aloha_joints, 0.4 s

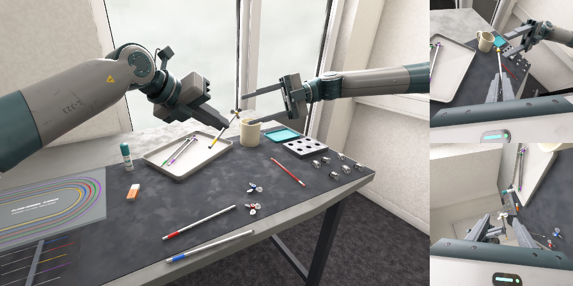R joints 66 70 -79 100 -17 34 -158, 648 -263 201, 41 89 -20, -41 -2 -91, 66. L joints 74 21 -70 97 -89 55 24, 613 -139 197, 3 -79 -62, -72 -45 53, 7. Torso joints 689. Camera 197 164 409, 74 -49 -46, -57 -82 -3
[1.286, 0.370, -1.223, 1.700, -1.546, 0.965, 0.413, 0.05, 1.158, 1.217, -1.372, 1.749, -0.301, 0.598, -2.755, 0.52, 0.689]

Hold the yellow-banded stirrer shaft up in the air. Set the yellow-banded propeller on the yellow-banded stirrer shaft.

[1.282, 0.430, -1.246, 1.812, -1.680, 0.918, 0.198, 0.00, 0.983, 1.088, -1.130, 1.545, -0.287, 0.958, -2.965, 0.52, 0.689]
